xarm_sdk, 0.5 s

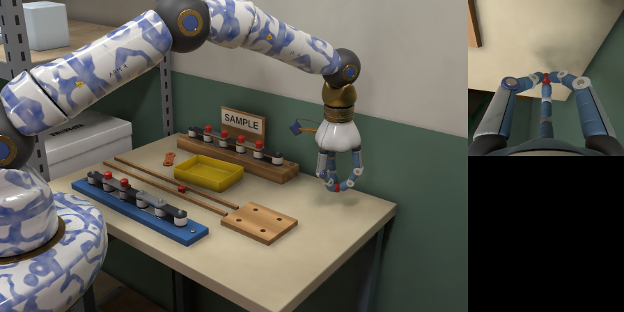R 625 -277 53, 7 -2 -100, 96 -26 7, 11, tips 0 -12 146, 12 7 146, -12 8 147. Base. Camera -257 -718 536, 71 58 -40, 63 -77 0
arm.set_servo_cartesian([625.5, -277.3, 53.1, 176.1, 0.0, 74.8])
arm.set_gripper_position(66)
arm.move_thumb(0.0, -12.2, 146.5)
arm.move_index(11.6, 6.6, 145.6)
arm.move_middle(-12.4, 8.4, 146.8)
base.move(0.0, 0.0, 0.0)

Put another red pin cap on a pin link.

arm.set_servo_cartesian([540.0, -190.9, 70.2, 177.0, 0.0, 79.4])
arm.set_gripper_position(0)
arm.move_thumb(0.0, 4.4, 136.9)
arm.move_index(-7.6, -3.8, 133.1)
arm.move_middle(8.1, -6.2, 132.3)
